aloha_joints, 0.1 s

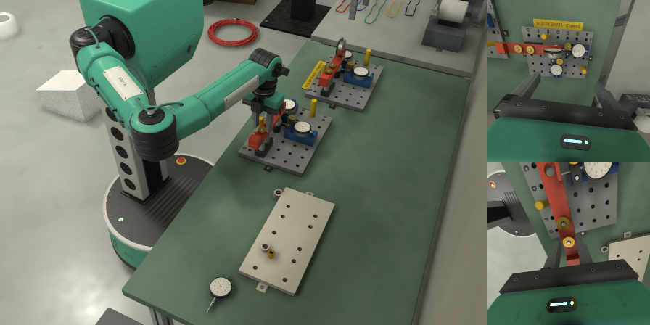R joints 91 28 -90 111 -90 90 -9, 503 -57 135, 0 0 -100, 100 3 0, 32. L joints 105 71 -88 93 96 -106 23, 551 502 273, 0 0 -100, 0 100 0, 110. Torso joints 600. Base. Camera 1019 -975 1028, -38 60 -71, 85 53 0
[1.841, 1.242, -1.542, 1.631, 1.677, -1.847, 0.405, 1.00, 1.581, 0.497, -1.569, 1.938, -1.562, 1.570, -0.161, 0.29, 0.600, 0.000, 0.000, 0.000]

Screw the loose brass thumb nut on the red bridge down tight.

[1.841, 1.242, -1.542, 1.631, 1.676, -1.847, 0.405, 1.00, 1.576, 0.496, -1.563, 1.938, -1.564, 1.577, -0.622, 0.29, 0.600, 0.000, 0.000, 0.000]
